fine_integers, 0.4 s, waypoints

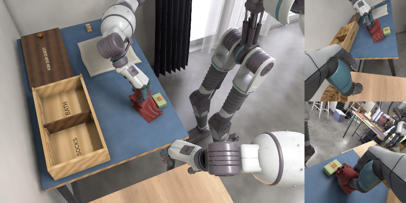R 489 -30 96, -1 5 -100, -29 96 5, 9, tips 22 39 153, 29 69 154, 6 69 154. L 530 343 150, 0 0 -100, -46 89 0, 52, tips 21 -22 153, 30 -94 154, 6 -94 154. Camera 809 630 1038, -30 -51 -80, -86 50 0
48906,-2958,9640,4571,-31051,-841,929,2199,3910,15331,2907,6858,15393,644,6899,15367,52982,34315,15006,7420,-30475,45,5191,2143,-2193,15310,2965,-9425,15419,608,-9423,15446

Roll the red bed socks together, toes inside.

48273,14,9709,5606,-31081,4917,0,2560,7689,13787,2885,4625,14400,634,5692,14864,52981,34334,14963,7421,-30473,64,5220,2154,-2171,15311,2963,-9430,15416,608,-9436,15412
